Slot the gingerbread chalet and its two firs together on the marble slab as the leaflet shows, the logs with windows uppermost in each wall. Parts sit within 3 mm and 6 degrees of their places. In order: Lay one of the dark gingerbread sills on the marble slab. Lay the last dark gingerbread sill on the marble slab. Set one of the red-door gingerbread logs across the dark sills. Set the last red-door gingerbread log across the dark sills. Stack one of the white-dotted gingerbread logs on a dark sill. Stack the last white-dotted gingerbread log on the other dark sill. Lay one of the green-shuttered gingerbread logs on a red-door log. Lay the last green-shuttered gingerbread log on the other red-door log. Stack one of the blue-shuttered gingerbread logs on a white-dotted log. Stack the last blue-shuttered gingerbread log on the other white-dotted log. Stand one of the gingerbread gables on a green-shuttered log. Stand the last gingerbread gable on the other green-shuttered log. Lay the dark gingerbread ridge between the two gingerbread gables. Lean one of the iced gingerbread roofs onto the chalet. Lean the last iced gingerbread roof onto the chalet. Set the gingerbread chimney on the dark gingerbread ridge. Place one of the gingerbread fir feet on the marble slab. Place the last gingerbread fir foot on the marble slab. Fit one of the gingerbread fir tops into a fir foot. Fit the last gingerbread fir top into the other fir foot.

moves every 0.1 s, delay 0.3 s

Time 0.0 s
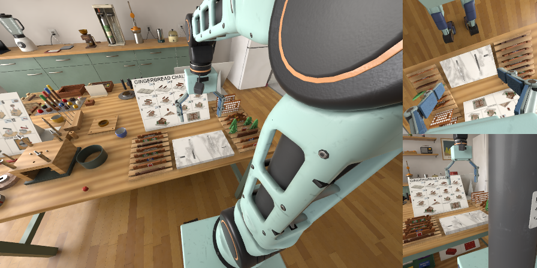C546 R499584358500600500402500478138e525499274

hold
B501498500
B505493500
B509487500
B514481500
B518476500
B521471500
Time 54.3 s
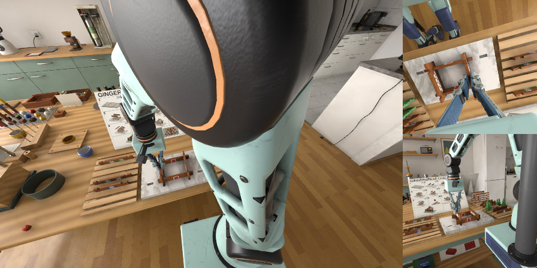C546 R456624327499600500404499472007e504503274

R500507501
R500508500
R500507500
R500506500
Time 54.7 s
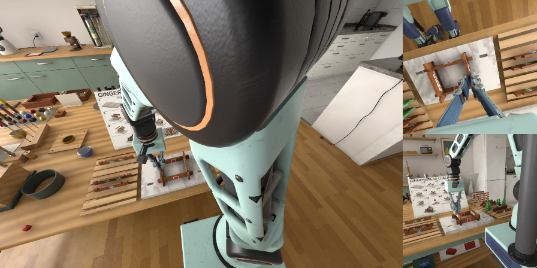C546 R456625327499600500404500472007e502503274

R500505500
R500505500
R500503500
hold
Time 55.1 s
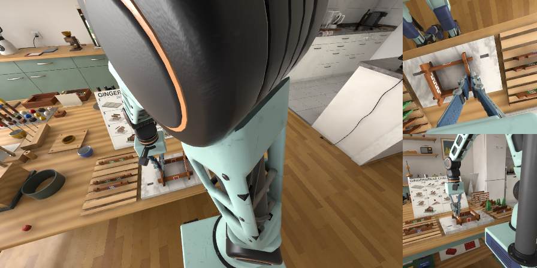C546 R456629327499600500404500472007e500504275

hold
R499501500501501500510
hold
R500501500500500500500
hold
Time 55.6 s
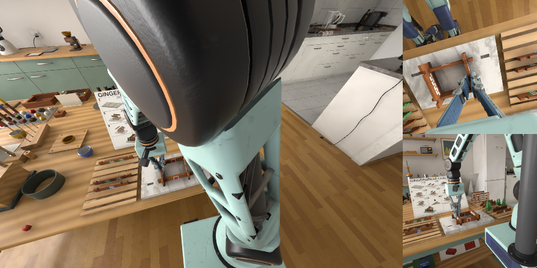C546 R456630327500600500404500472007e500504275

R500494500
R499484500
R496477500500497500503
R489475499500491500500
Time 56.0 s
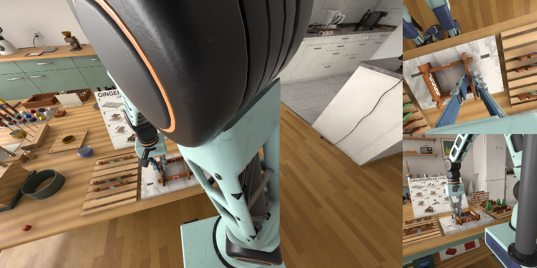C546 R456630327500600500404500473017e500504275

R482478497500486499500e500499495
R479485496500483499500e492502496
R478492497500482500500
R478496497500481500500
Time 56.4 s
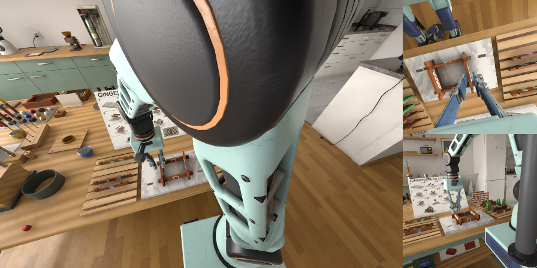C546 R452620327499600500407500464020e504502273

R478498497500481500500
R478499497500481500500
R478499497500482501500
R479500497500482501500
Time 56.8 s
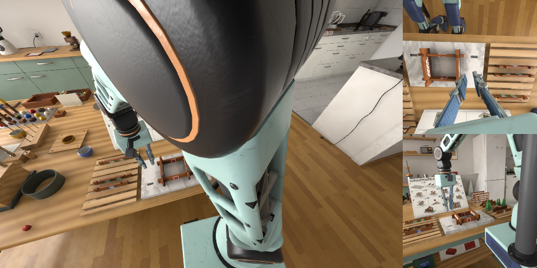C546 R443616325500600501420500440020e499504273

R479501497500481500500
R479502497500481500500
R479503497500482501500
R479503497500482501500
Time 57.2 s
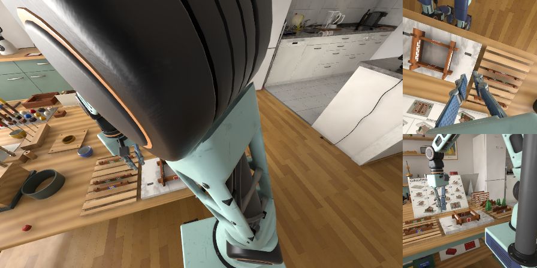C546 R434616324500600500438500422020e495505274

R479503497500481500500
R479505497500481500500
R479505497500482500500
R479505497500482501500
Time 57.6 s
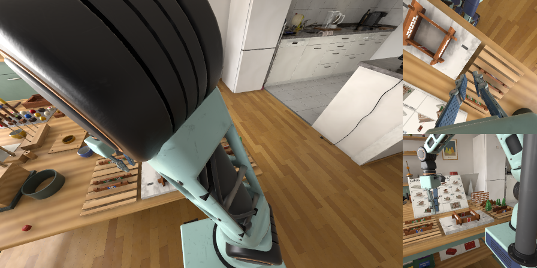C546 R424617322500600500466500406020e487509276

R478507497500481501500
R477508497500482501500e484510502
R477510497500482500500
R477512496500482500500
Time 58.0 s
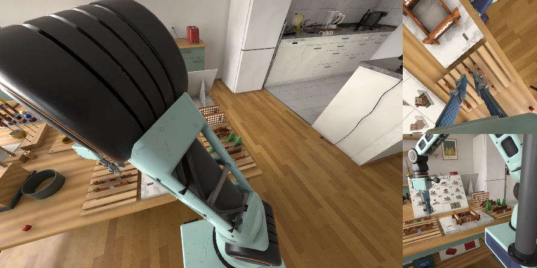C546 R415620321500600500494500400020e481513278

R481515497500485501500
R489516498501491501500
R495511499501496501500
R498505500500498500500
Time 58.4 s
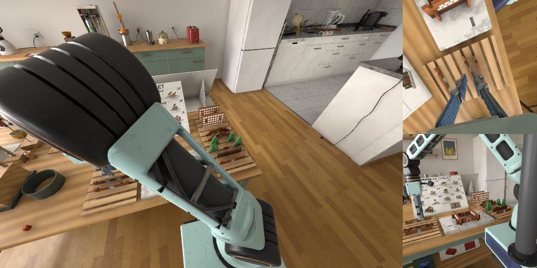C546 R405625319500600500521500402020e473519280

hold
hold
hold
R499510499
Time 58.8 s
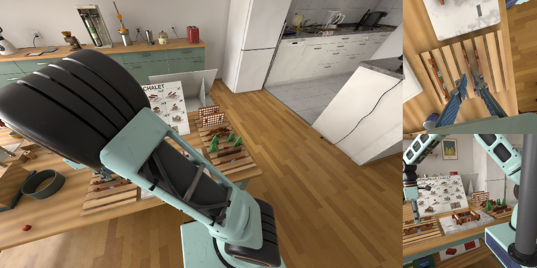C546 R402629319500600500528500404020e472520280

R499519499
R499520499
R500515500
R500509500
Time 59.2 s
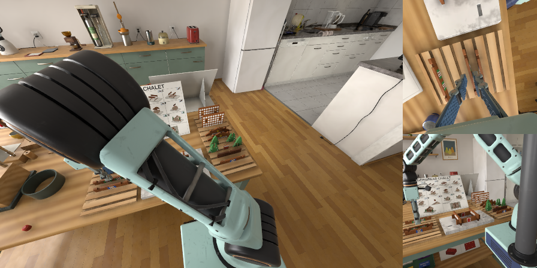C546 R402631319500600500528500404020e470521281

hold
hold
R500499500500500500480
hold
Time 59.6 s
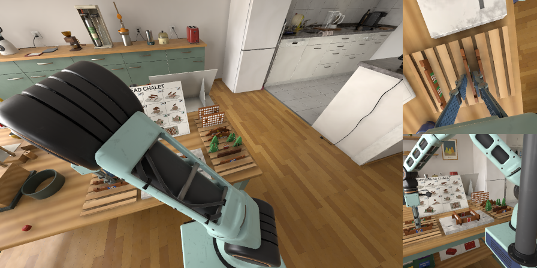C546 R402637319500600500528500404020e469523281

hold
hold
hold
hold
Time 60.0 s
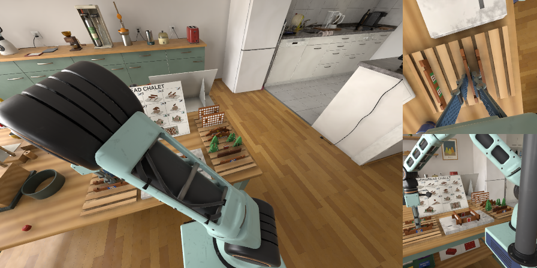C546 R402637319500600500528500404007e469523281

R500498500
R500490500
R501481500
R506478500
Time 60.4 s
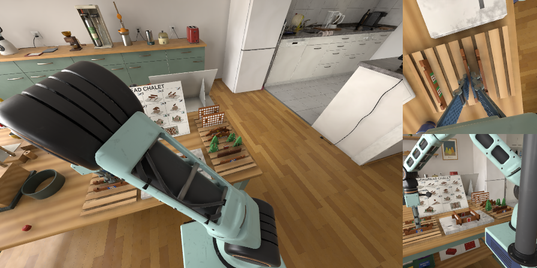C546 R402637319500600500528500404007e469523281

R514478500
R529480501
R543481501
R550483500e538476491
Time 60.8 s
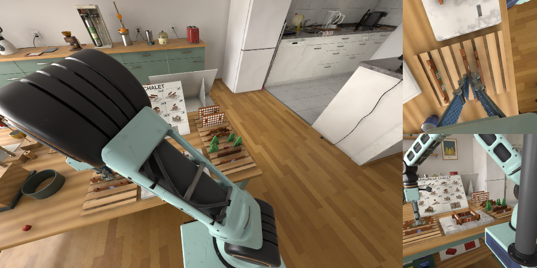C546 R404629319500600500528501404007e472520280

R553486500e540478490
R554488500e541481492
R555490501
R555491501
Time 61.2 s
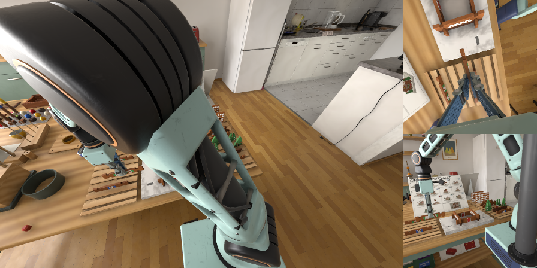C546 R426620319499600501528501404007e491507277

R555493501
R557495501
R555498501
R545502501
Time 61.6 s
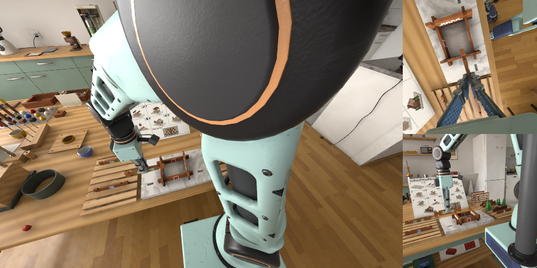C546 R447617319499600501528501404007e506502274

R536507501
R520511500500500499500
R507512500
R501508500
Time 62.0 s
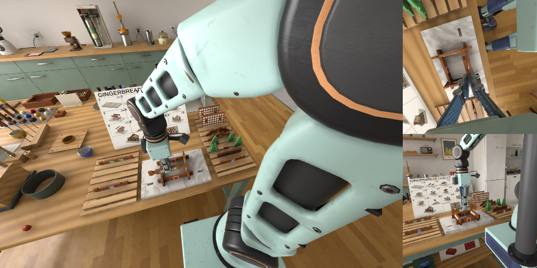C546 R468617320499600500528501404007e524499271

R500503501
hold
hold
R499502499
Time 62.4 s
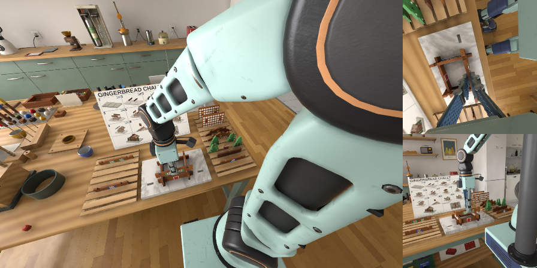C546 R472621320500600501528501404007e524499271

R499504499
R499507500
R500508500
R500507500
R500506500
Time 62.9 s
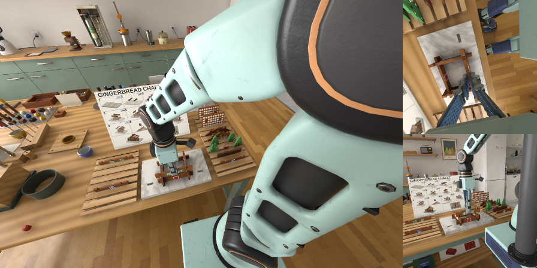C546 R472622320500600501528501404007e523499271

R500506500
R500505500
R500503500
hold
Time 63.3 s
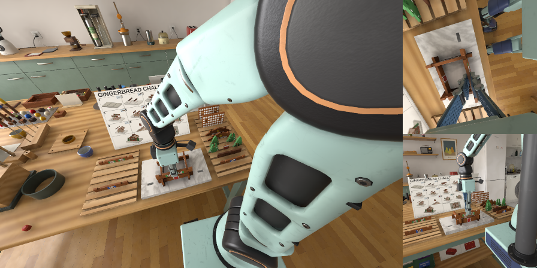C546 R472625320500600500528500404007e521499272

hold
R501501500499500500510
hold
hold
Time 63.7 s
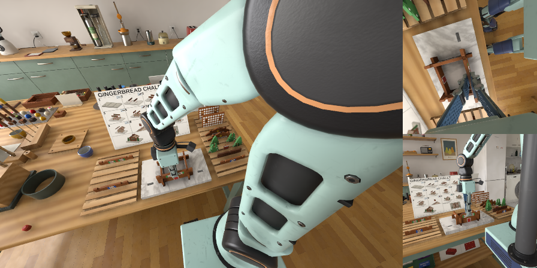C546 R472626320500600501528501404007e520500272

R500500500
R500495500
R500486500
R495479502500500500503
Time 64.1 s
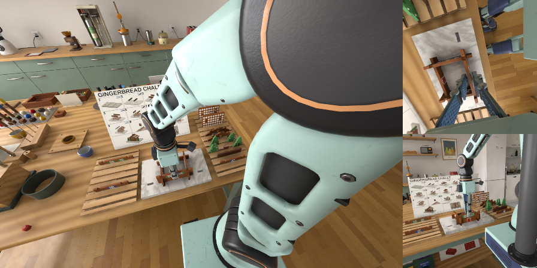C546 R472626320500600500528500404017e520500272

R488476504500500500500
R476479507
R463485511
R454492514
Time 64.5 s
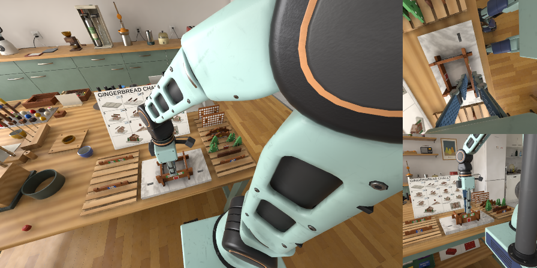C546 R470618321500600500528500404020e523499271

R451497515e456508510
R452500514e456510508
R450502515
R452504516
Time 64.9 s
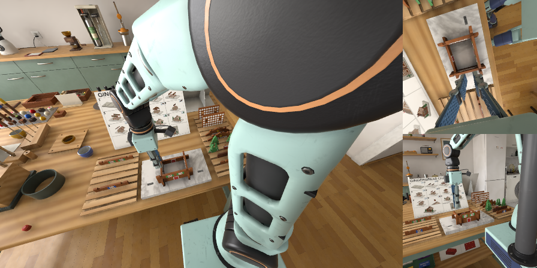C546 R454614325500600500528499404020e514500274

R451506515
R451508515
R452510515
R452511516
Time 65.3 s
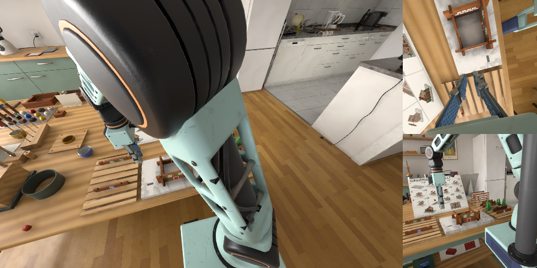C546 R429615333501600499528499404020e489509280

R453513515
R456515514e467531512
R461517512
R472516509
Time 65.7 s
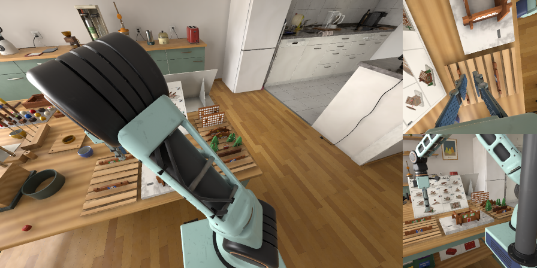C546 R408620339501600499528499404020e472521288

R486514506
R495510503
hold
R500501500501500501500
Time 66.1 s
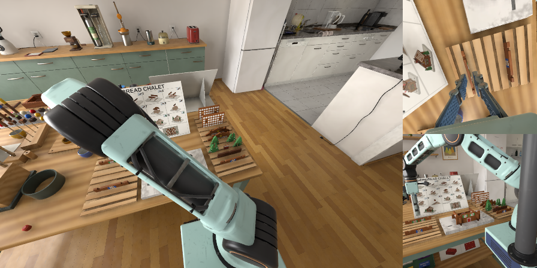C546 R396627343501600499528499404020e462533292

hold
hold
R500510501
R500519501499500500500
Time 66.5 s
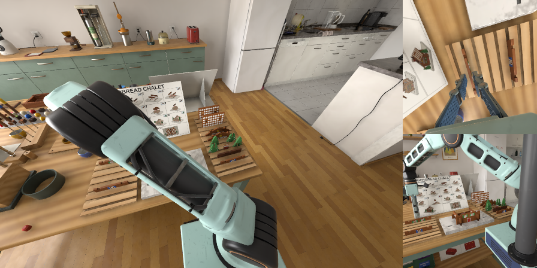C546 R395628343500600500528500404020e462533292

R500521501
R500516500
R500509499
hold
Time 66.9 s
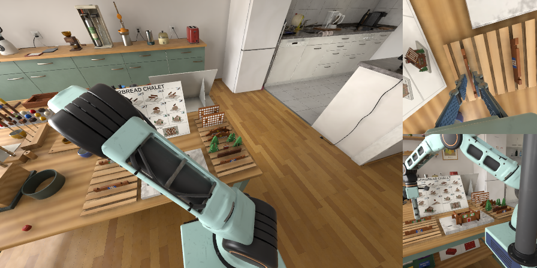C546 R395635343500600499528499404020e461535293

hold
R500500500500500500480
hold
hold
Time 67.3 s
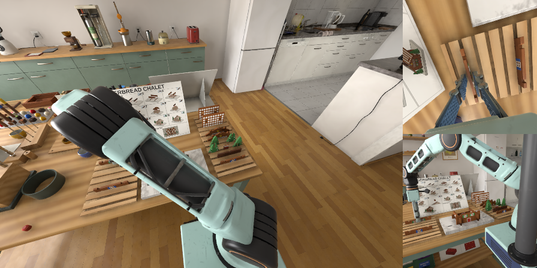C546 R395637343500600499528500404020e460535293

hold
R500498500
R500490500
R501481500
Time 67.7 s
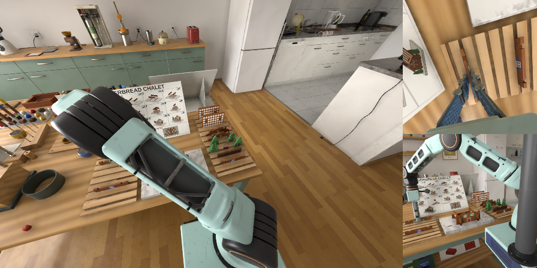C546 R395637343500600499528499404007e460536293

R506477500
R514478500
R529480499
R543481498e528469488
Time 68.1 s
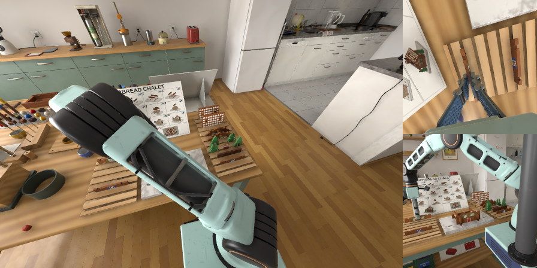C546 R396632343499600500528500404007e462534293

R551483498e532468487
R553486498e535471489
R554488499e536474490
R555489499e536477490
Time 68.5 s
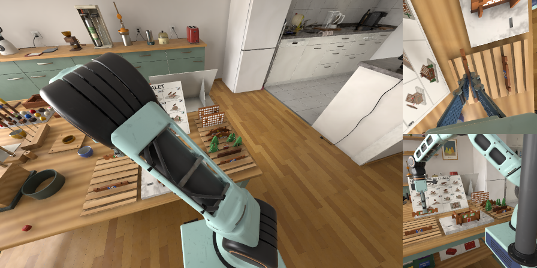C546 R413622343499600500528500404007e475519288

R556491498e537479490
R557493498500500499500e537481490
R557495498
R555498498
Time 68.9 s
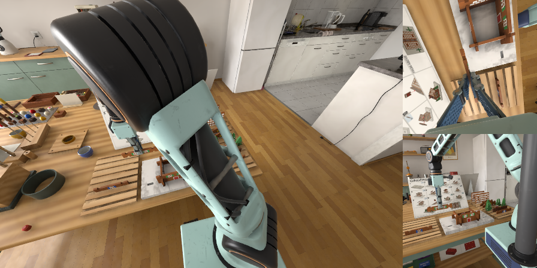C546 R434617342499600500528500404007e487511285

R545503499
R536507500
R520510500
R507512500
